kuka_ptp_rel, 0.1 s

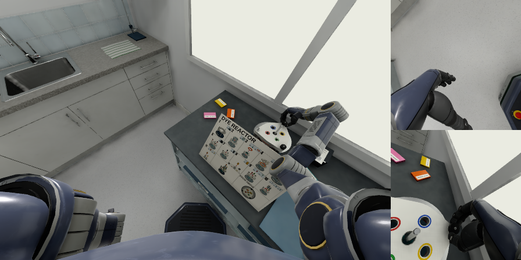R joints 31 45 14 56 18 -76 -50, 579 -480 981, 0 0 -100, 99 12 0, 17, tips 15 31 123, 24 63 125, 6 64 124, -9 40 61, -21 40 55. L joints 96 17 0 22 -7 -34 -33, 29 467 594, -38 -44 -81, -38 -73 57, 96, tips 15 12 123, 21 -106 124, 4 -106 125, -13 -107 122, -28 -104 102. Torso joints 720. Base. Camera 104 2 1570, 57 2 -82, 4 -100 0

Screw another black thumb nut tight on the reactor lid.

R: PTP_REL {A1 -3.00, A2 -2.02, A3 0.31, A4 3.31, A5 -7.81, A6 2.59, A7 13.96}
R: GRIP(2.3)
R: SET_ring({ring_x 0.1, ring_y 0.0, ring_z -2.5})
R: SET_little({little_x -0.8, little_y -0.1, little_z -1.2})
